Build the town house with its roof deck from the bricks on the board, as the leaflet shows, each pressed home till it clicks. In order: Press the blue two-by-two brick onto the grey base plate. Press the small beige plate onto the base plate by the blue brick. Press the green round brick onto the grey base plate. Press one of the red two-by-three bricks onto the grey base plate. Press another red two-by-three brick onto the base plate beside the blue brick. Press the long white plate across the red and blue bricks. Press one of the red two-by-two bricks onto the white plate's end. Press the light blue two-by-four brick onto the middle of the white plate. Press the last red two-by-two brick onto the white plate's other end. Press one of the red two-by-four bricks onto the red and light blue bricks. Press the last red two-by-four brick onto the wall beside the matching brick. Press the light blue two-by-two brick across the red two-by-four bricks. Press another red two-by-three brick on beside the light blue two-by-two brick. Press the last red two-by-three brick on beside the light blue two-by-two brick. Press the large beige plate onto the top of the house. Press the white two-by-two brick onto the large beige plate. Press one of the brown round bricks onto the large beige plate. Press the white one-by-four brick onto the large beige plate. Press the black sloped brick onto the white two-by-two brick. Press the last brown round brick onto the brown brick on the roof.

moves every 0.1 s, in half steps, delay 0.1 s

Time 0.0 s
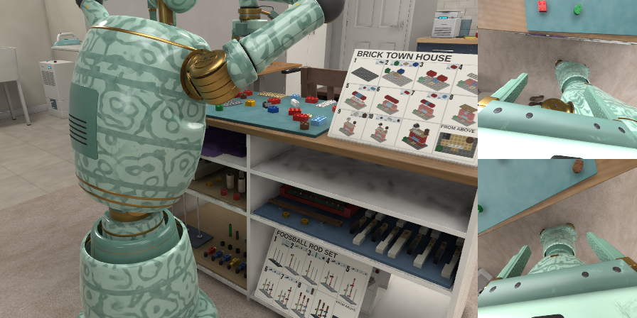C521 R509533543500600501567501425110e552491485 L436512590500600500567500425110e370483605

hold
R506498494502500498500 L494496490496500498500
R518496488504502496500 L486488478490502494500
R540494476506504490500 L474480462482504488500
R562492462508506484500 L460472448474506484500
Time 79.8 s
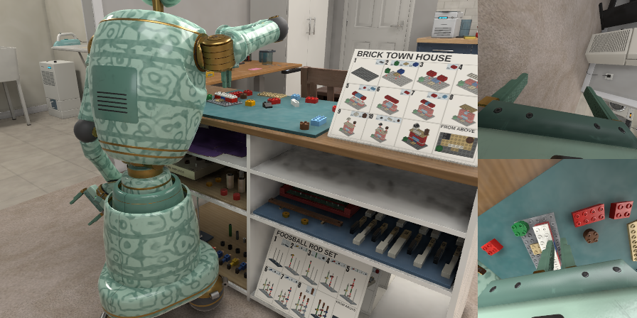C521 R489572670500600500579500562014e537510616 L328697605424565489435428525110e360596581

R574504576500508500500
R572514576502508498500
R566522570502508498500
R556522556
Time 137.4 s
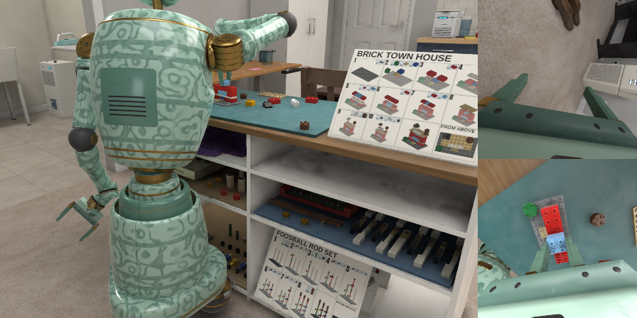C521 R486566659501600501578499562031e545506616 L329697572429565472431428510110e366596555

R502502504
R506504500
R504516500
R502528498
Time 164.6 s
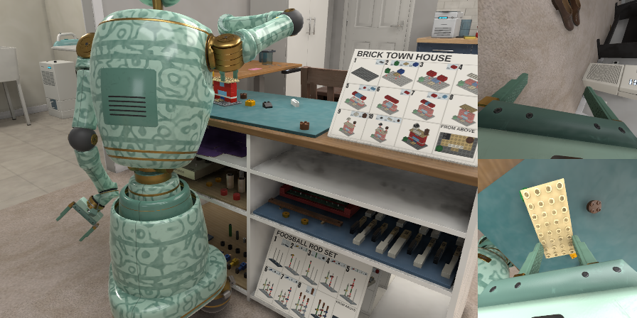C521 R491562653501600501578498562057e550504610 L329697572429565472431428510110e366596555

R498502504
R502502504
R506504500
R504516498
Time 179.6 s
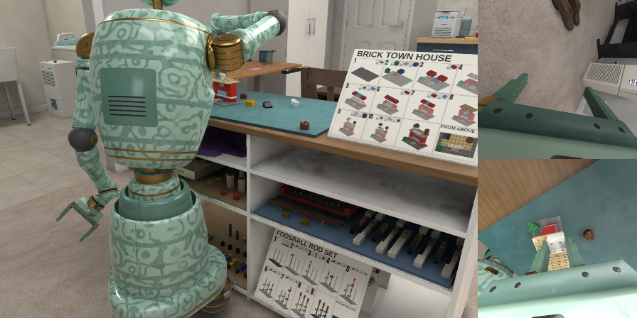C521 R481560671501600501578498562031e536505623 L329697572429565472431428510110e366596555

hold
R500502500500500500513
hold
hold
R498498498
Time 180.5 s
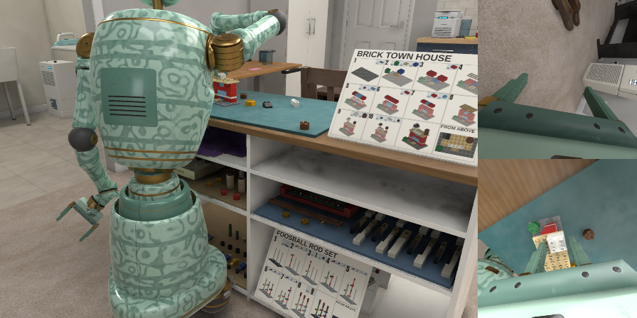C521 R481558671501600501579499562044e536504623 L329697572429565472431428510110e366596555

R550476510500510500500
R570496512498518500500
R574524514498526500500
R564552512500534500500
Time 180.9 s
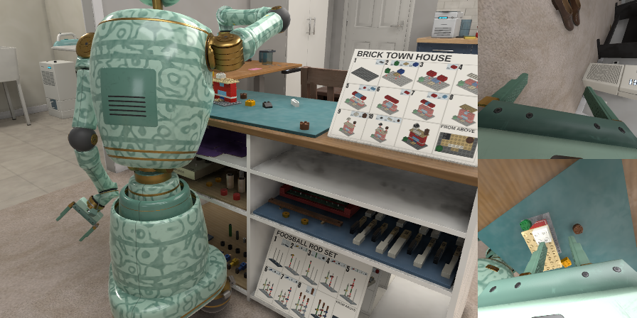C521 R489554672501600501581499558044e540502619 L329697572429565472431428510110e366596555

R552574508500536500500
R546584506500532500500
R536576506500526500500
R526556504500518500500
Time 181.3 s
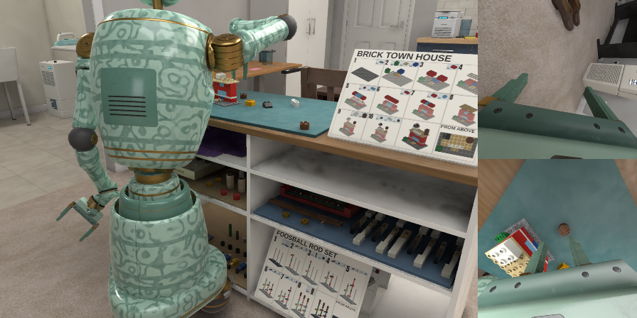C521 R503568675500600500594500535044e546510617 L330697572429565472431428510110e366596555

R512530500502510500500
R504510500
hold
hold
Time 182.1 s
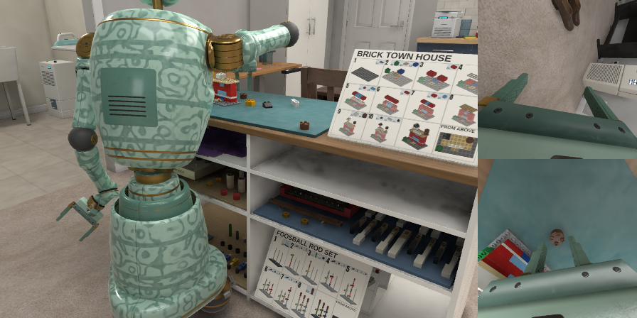C521 R506578676500600500597500526044e547515617 L329697572429565472431428510110e366596555

R500534500
R500524498
hold
R500502498
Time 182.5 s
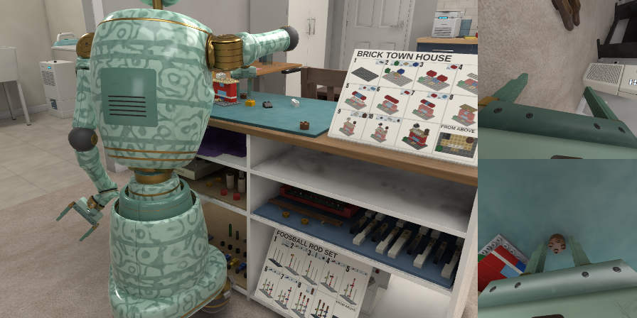C521 R506584676500600500597500526044e547519617 L330697572429565472431428510110e366596555

R500500500500500500460
R500500500500500500460
R500498500500500500469
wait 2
R500488498
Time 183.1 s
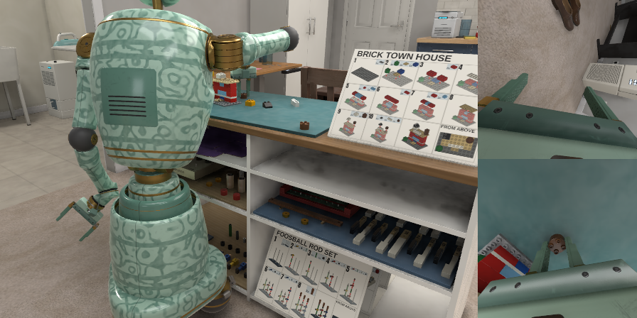C521 R507584676500600500597500526030e547519617 L329697572429565472431428510110e366596555

R500472498
R496446492
R492424484
R484416468
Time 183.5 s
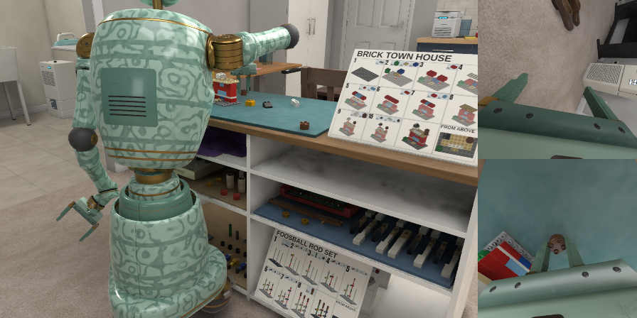C521 R506578676500600500597500526030e548516616 L330697572429565472431428510110e366596555

R478416454
R474424444
R474436442
R470456436498498500500
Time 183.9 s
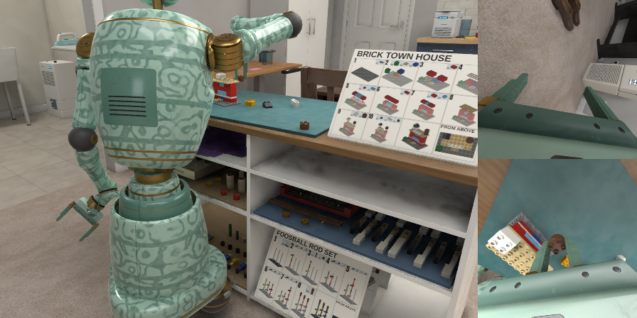C521 R502561667500600501597499526030e549505611 L329697572429565472431428510110e366596555

R468476432
R476490444
R484496462
R492498482
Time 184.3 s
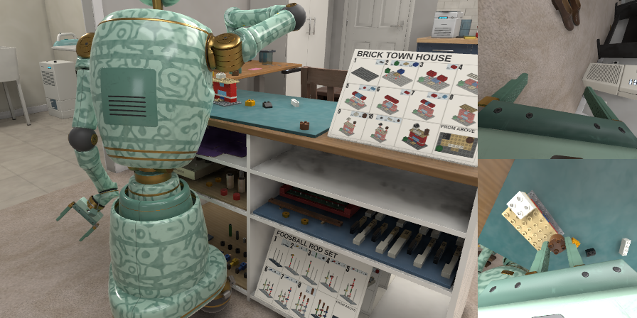C521 R497555654501600501596499527030e551499606 L329697572429565472431428510110e366596555

R496500494
hold
hold
R500512500
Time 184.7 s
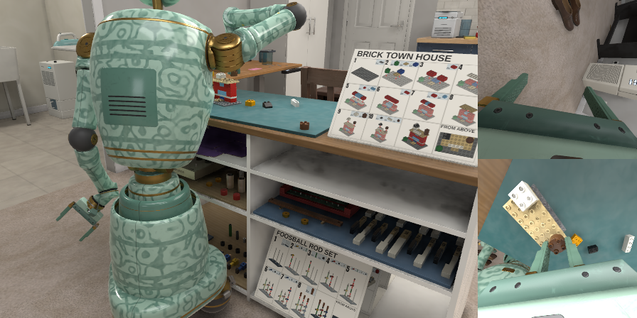C521 R496555652500600500596500527030e552499606 L329697572429565472431428510110e366596555

R500522500
R502522500
R500514498
R498508496
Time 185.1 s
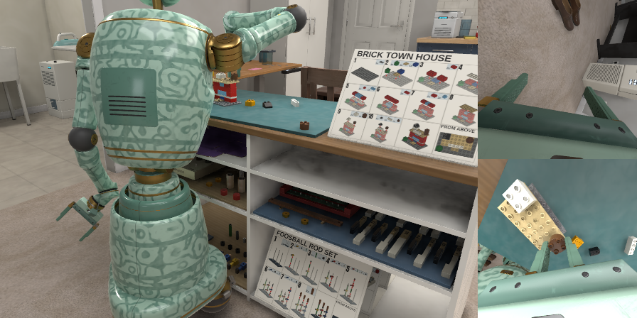C521 R496559652500600500596500527030e552501606 L329697572429565472431428510110e366596555

R496504496
R498502500500502500500
R500502504
R502502502
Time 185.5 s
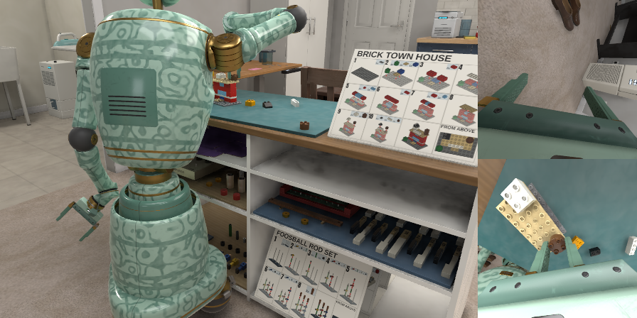C521 R496559652501600500596499527030e552501606 L330697572429565472431428510110e366596555

R504504498
R502516498
R500528498
R500526500
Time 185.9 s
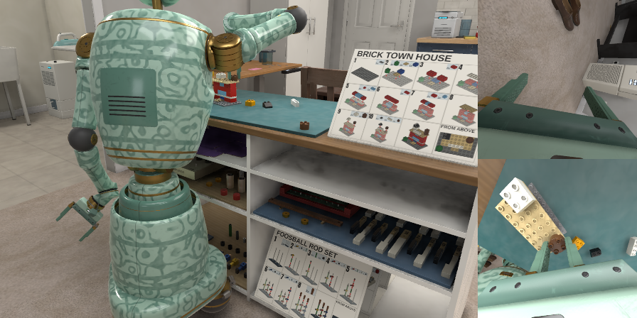C521 R496560652500600501596500526030e552502606 L329697571429565472431428510110e366596555

R500522500
R500512498
R500502498
R500500498
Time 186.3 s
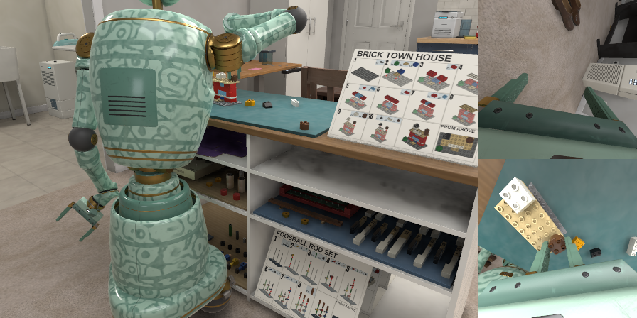C521 R496560652500600501596500526030e552502606 L329697572429565472431428510110e366596556

hold
hold
R500500500500500500513
hold
hold
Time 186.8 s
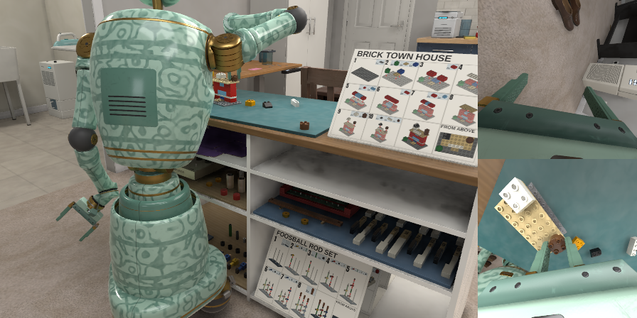C521 R496561652500600500596500526039e552502606 L329697572429565472431428510110e366596555

hold
R500492498
R500480498
R508470498
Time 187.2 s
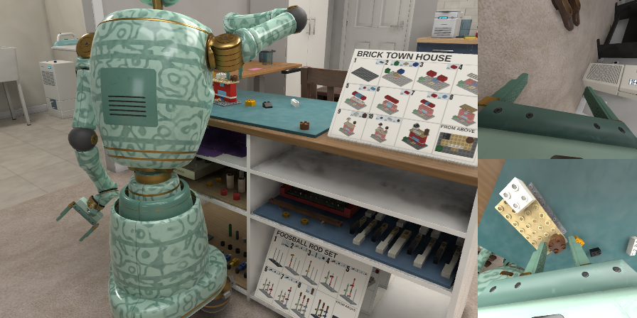C521 R496560652500600500597500526043e552502606 L329697572429565472431428510110e366596555

R522464494
R544472490
R568488484
R586504478500502500500
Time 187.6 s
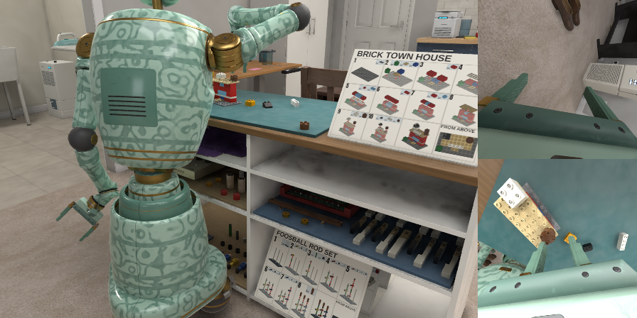C521 R503554651500600501596500526043e554499602 L329697572429565472431428510110e366596555

R596514476500504500500
R598522476498504500484
R596528476498504500500
R596534476500506498500
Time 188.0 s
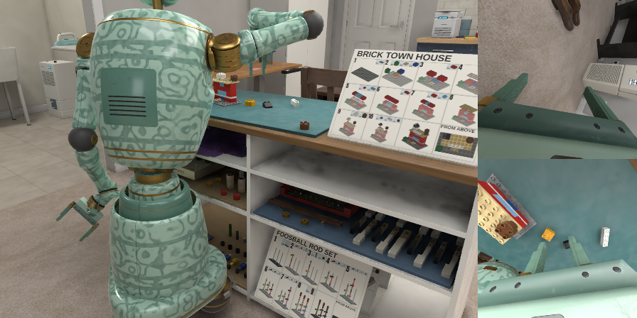C521 R521556647500600500597500524043e564506588 L330697572429565472431428510110e366596555

R596538476500506498500
R594542476500506500500
R590546478
R586548478500504498500
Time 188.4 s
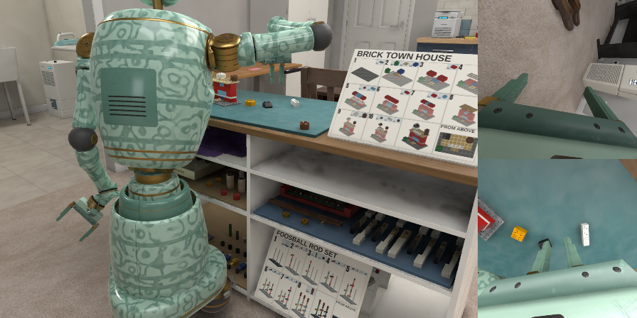C521 R543565642499600500598501520027e569515575 L329697572429565472431428510110e366596555

R580548480500504498500
R566540484
R544528490
R524514494
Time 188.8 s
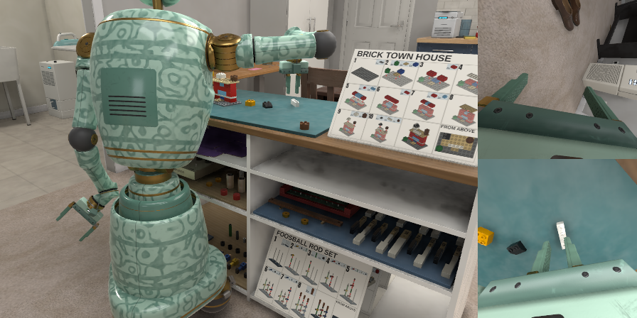C521 R558574639499600500598501518027e570521567 L330697572429565472431428510110e366596555

hold
hold
hold
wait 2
R498500502
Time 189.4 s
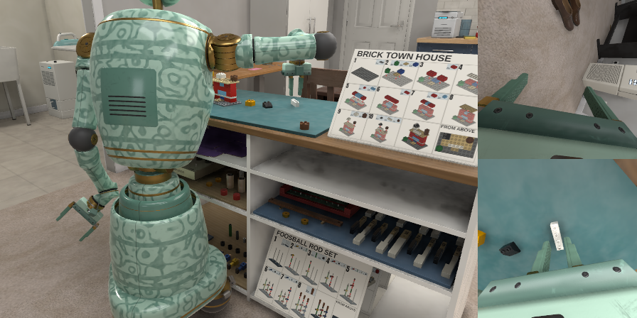C521 R561576638500600500598500518027e571522566 L329697572429565472431428510110e366596555

hold
hold
hold
R500512498
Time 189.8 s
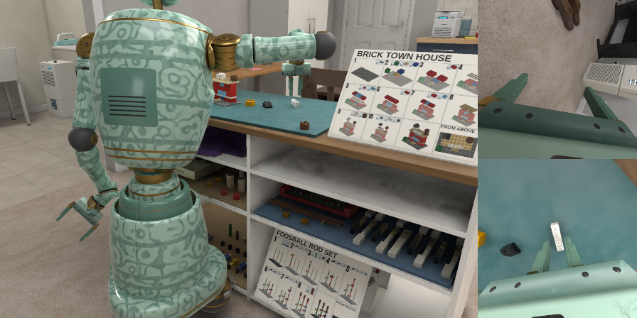C521 R561576638500600500598500518027e571522566 L330697572429565472431428510110e366596555

R500528496
R500536496
R500534498
R500522498
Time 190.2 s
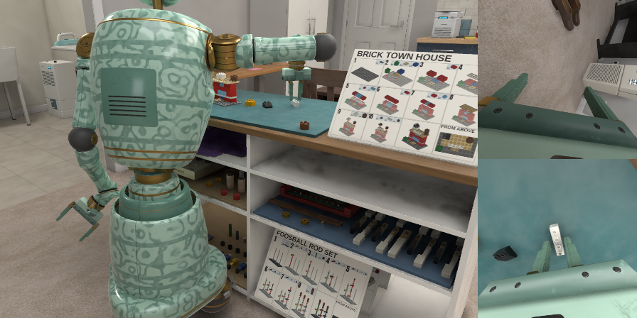C521 R561581638500600500598500518027e571523566 L330697572429565472431428510110e366596555

R500510498
R500502500500502500500
hold
hold
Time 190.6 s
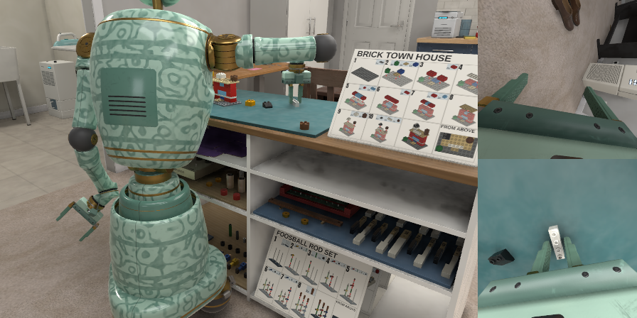C521 R561584638500600500598500517027e571524566 L330697572429565472431428510110e366596555

R500498498500500500473
hold
hold
hold
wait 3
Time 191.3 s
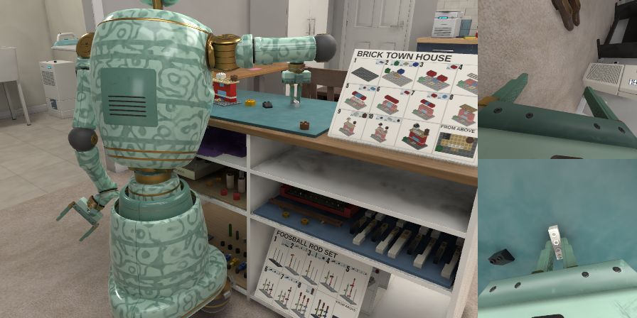C521 R561584638500600500599500517015e571523566 L329697572429565472431428510110e366596555

hold
R498498500
R494486500
R488472502
R468456508500498500500e500480510
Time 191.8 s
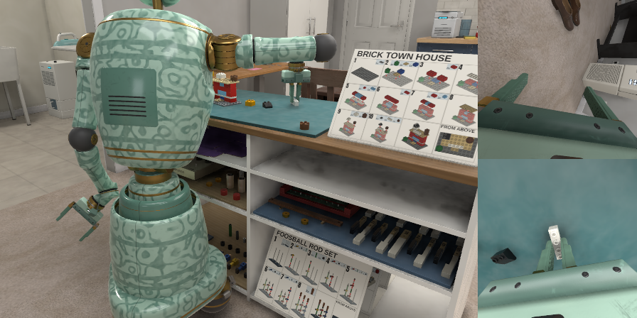C521 R560582638500600500599500517015e571523566 L330697572429565472431428510110e366596555

R446446514500494500500
R426444518498492500500
R412446522498490500500
R406448524500486500500
